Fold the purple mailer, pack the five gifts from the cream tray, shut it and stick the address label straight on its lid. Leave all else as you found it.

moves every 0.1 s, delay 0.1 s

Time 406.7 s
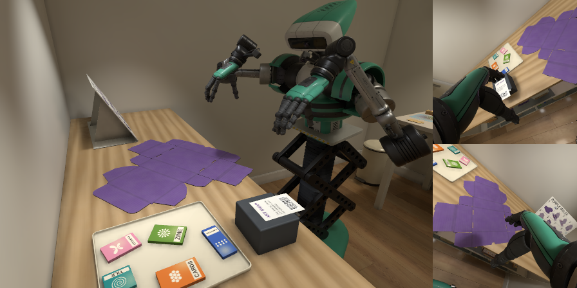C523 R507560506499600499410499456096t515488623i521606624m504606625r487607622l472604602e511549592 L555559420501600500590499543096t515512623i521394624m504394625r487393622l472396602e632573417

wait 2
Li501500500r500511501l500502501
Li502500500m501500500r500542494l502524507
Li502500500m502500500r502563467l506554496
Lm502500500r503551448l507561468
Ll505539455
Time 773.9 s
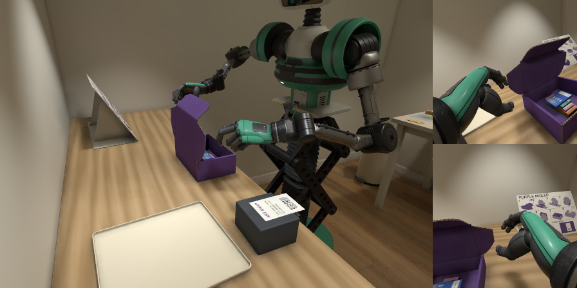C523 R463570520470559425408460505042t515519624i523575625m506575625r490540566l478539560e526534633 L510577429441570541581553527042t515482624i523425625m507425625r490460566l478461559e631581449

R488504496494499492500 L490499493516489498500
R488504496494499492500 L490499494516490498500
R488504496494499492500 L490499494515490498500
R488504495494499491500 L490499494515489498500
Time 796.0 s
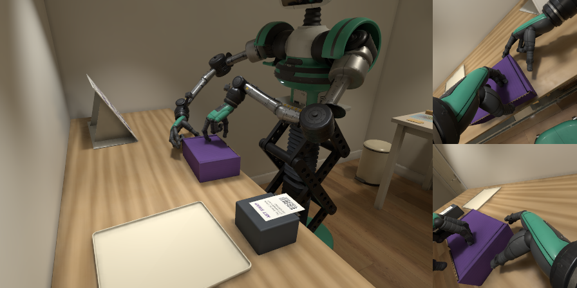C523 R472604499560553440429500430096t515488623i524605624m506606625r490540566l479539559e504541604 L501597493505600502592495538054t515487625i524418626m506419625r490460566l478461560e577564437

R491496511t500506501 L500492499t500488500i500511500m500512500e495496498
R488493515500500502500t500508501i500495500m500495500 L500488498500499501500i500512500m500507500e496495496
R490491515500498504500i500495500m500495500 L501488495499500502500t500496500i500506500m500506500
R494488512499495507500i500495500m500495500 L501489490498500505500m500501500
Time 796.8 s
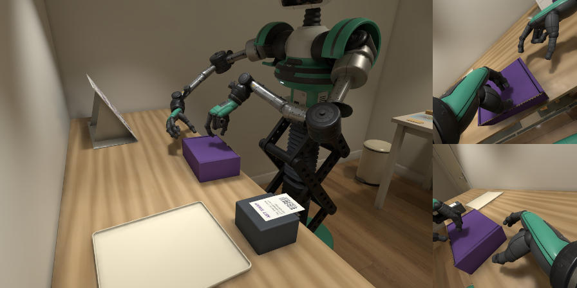C523 R467597508555562445439486422079t515498624i524590625m506594625r490540566l479539559e505537610 L502590484491599496592510538027t515474624i524432625m506432625r490460566l478461559e583561429

R501485508498490515500t500505500i500495500m500495500 L504496477495501512500
R502485506497490516500t500505500i500495500m500495500 L505496477495501512500
R504486505498489516500t500505500i500495500m500495500 L506496478495501512500
R504487504498489515500t500505500i500495500m500495500 L507498478496500511500e525491483
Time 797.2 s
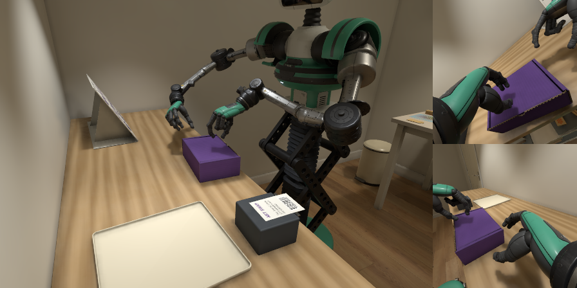C523 R467591511547573451456471415067t515504624i523584625m506588625r490540566l479539559e506534613 L503588474473595488589530535028t515475624i524431625m506432625r490460566l479461559e594559421

R505488503498490515500t500505500i500495500m500495500 L509499477496500510500
R507490502497490515500t500505500i500495500m500495500 L510499477496500510500
R508491501497490515500t500505500i500495500m500495500 L511500478497500509500
R509492500498490515500t500505500i500495500m500495500 L512500478497500508500
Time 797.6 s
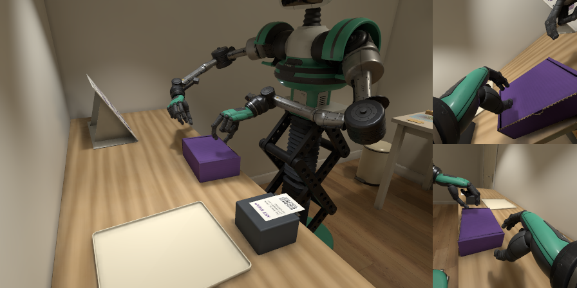C523 R469586512536581455478460411055t515510624i523578625m506582625r490540566l479539559e507532615 L506588464458589483583545533028t515475624i524431625m506432625r490460566l479461559e605555415

R509493499498489515500t500504500i500495500m500495500 L512500478497500508500
R509493499498489515500t500504500i500495500m500495500 L512500478497500509500
R509493499498490516500t500504500i500495500m500495500 L512500478497500509500
R508492500497490516500t500505500i500495500m500495500 L512500478496500508500
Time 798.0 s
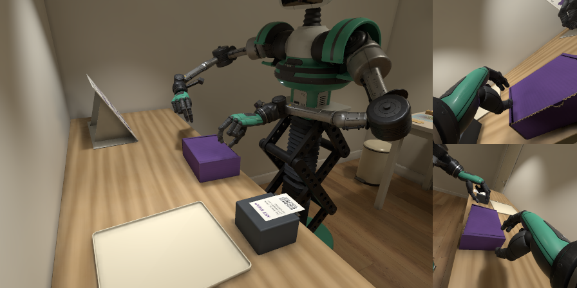C523 R473584512523587457502455411044t515515624i523572625m506575625r490540566l479539559e508531617 L511587454447582479576557530028t515475624i524431625m506432625r490460566l479461559e617550411

R509492500497490515500t500505500i500495500m500495500 L512500478496500508500e520483493
R509493500498490514500t500505500i500495500m500495500 L513501478497500508500
R508494499498490514500t500505500i500495500m500495500 L514501477497500508500
R507495500498492512500t500505500i500495500m500495500 L519502476497500507500
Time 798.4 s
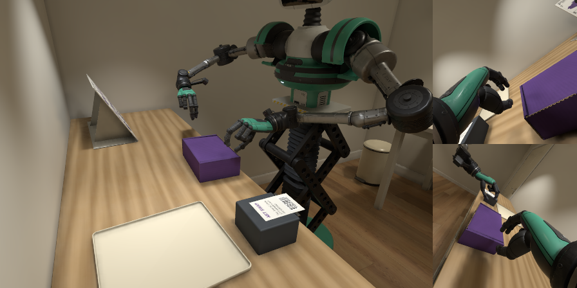C523 R476581512509589456526455414032t515521624i523565625m506569625r490540566l479539559e509529619 L516587444437574475569567527028t515475624i524431625m506432625r490460566l479461559e626543409

R506496500499494510500t500505500i500495500m500495500 L524502474497500507500
R504497500499495507500t500505500i500495500m500495500 L529502472497500507500
R502498500499497504500t500505500i500495500m500495500 L534503470497499506500
R501499500t500505500i500495500m500495500 L538504468498498506500
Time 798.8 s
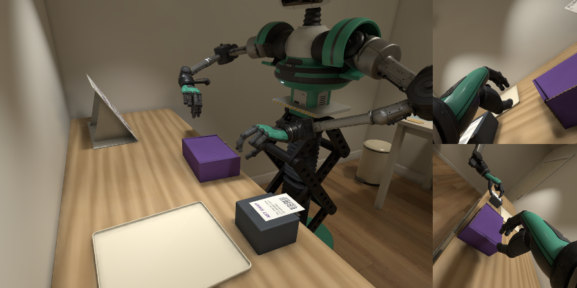C523 R478579512501589455539458418020t515527625i524559626m506563625r490540566l479539559e510529620 L527587433430565472561576524028t515475624i524431625m506431625r490460566l479461559e637532408

Rt500505500i500494500m500495500 L540504466498498506500
Rt500505500i500494500m500495500 L541504466498499505500
Rt500505500i500495500m500495500 L542504466498499505500
Rt500505500m500495500 L542504466498498506500
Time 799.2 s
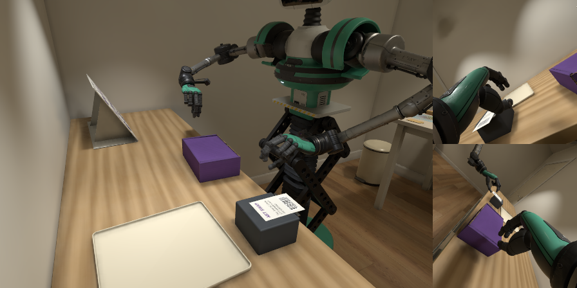C523 R478579512501589455540458418007t515533625i524553626m506557625r490540566l479539559e510529620 L544588418425558468554581522028t515475624i524431625m506431625r490460566l479461559e645519409

Rt500505500m500495500 L541505466497498506500
Rt499505500m500496500 L534511466497499507500
Rt499505500 L525520464497499508500
Rt500504500 L510523467497499507500
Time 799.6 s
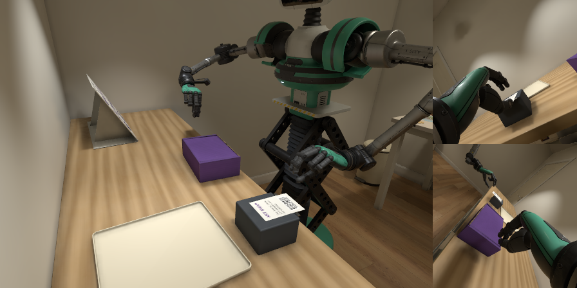C523 R478579512501589455540458418000t515539625i524551626m506551626r490540566l479539559e510529620 L560591403420549465545587519028t515475624i524431625m506431625r490460566l479461559e646518409

Rt501506498i499497499m500497499 L494520474498499504500
Rt501510496i499495498m500495497r500500498l500500498 L488513484499499502500
Rt502514494i498493497m500493496r500500497 L493505494
Rt501509497i499495498m500496498l501501497
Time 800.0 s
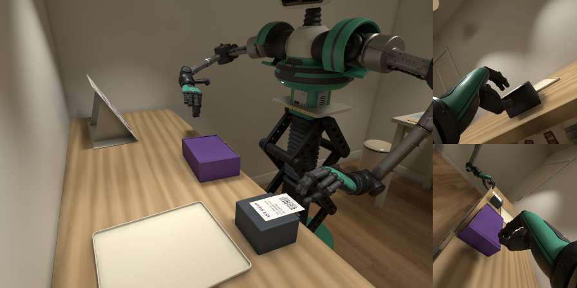C523 R478579512501589455540458418000t515542624i524550625m506550625r490540565l479539558e510529620 L559599393417543463539590517028t515475624i524431625m506431625r490460566l479461559e643526409

Rt500502499i499499499m500499499r500500497
Rr500500497l501501498
Rl500500498 L495500497
Rr499501498 L488500494
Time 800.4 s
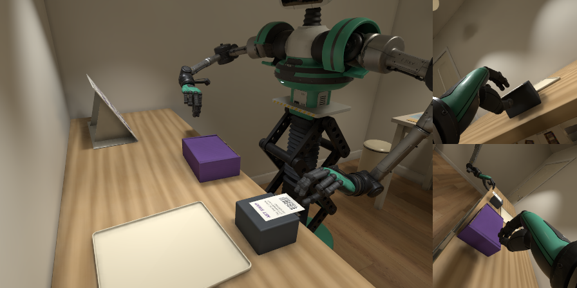C523 R478579512501589455540458418000t515541624i523550625m507550625r491540561l479540556e510529620 L559598393418543463539590517028t515475624i524431625m506432625r490460566l479461559e643526409

L483500493
L482500492
Rr500501500 L487499494
hold
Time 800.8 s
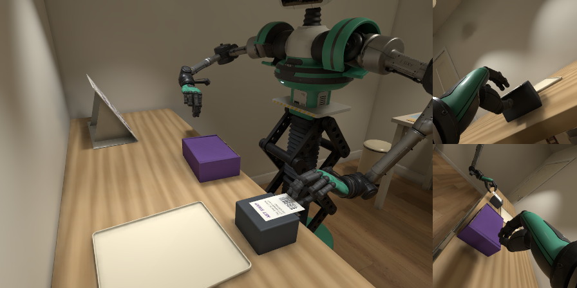C523 R478579512501589455540458418000t515541624i523550625m507550625r490541560l479540555e510529620 L551598390417543463539590517028t515475624i524431625m506431625r490460566l479461559e641529409

L500500500
hold
L500500500
Lt500495500i500504500m500504500
hold
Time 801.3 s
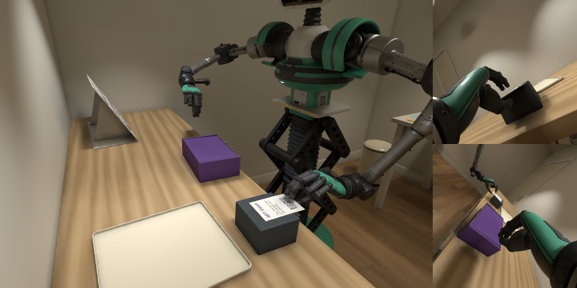C523 R478579512501589455540458418000t515541624i523550625m507550625r490542560l479540555e510529620 L551598390418543463539590517024t515473624i524433625m506433625r490460566l479461559e641529409

Li500505500m500504500
Lt500496500i500505500m500504500
Lt500496500i500505500m500504500
Li500505500m500504500
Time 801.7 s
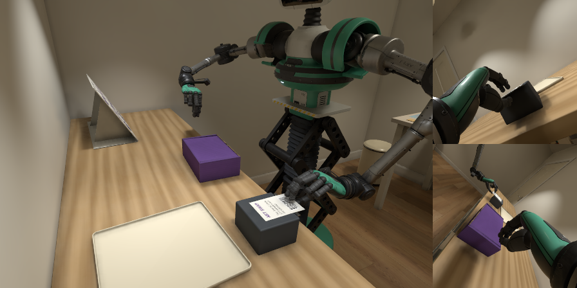C523 R478579512501589455540458418000t515541624i523550625m507550625r490542560l479540555e510529620 L551598390418543463539590517015t515468624i524438625m506438625r490460566l479461559e641529409

Lt500496500i500505500m500504500
Lt500496500i500505500m500504500
Lt500496500i500505500m500505500
Lt500496500i500505500m500505500
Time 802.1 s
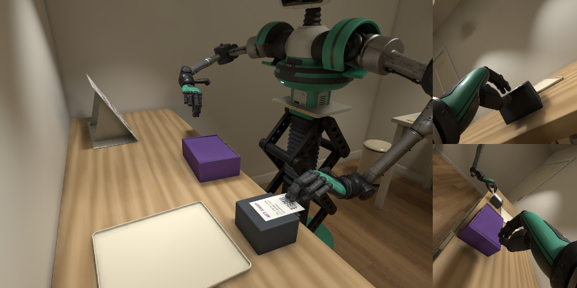C523 R478579512501589455540458418000t515541624i523550625m507550625r490542560l479540555e510529620 L551598390418543463539590517005t515464624i524444626m506443625r490460566l479461559e641529409

Lt500496500i500505500m500505500
Lt500496500i500503500m500505500
Lt500495498i499503498m500501499
Lt501487495i498506497m500504497r500500497l500499498
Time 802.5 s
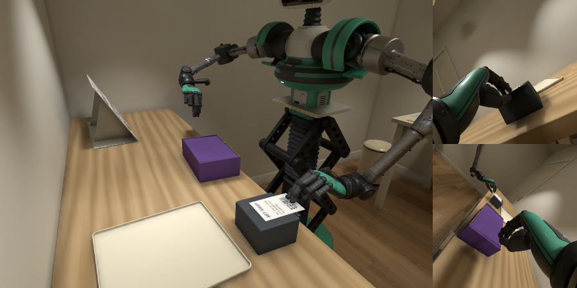C523 R478579512501589455540458418000t515541624i523550625m507550625r490542560l479540555e510529620 L551598390418543463539590517001t515462625i524447626m506447626r490460566l479461559e641529409

Lt502481492i497509496m500507495l500500497
Li497511496r500500497
Lt502483493m499509495r500500497l501500498
Lr500500497l501499498
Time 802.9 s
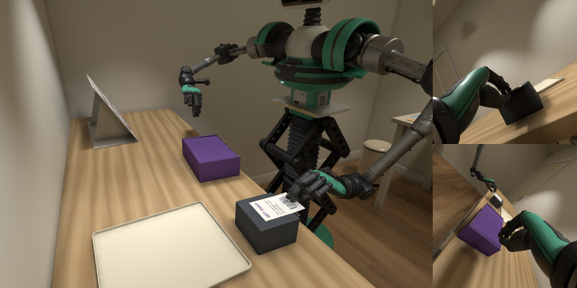C523 R478579512501589455540458418000t515541624i523550625m507550625r490542560l479540555e510529620 L551598390417542463539591517000t515459623i523447626m506447624r490460562l479461556e641529409

Lr500500497l501499498
Lr500500497l500500498
Ll500500498
Lr500499497l500500498
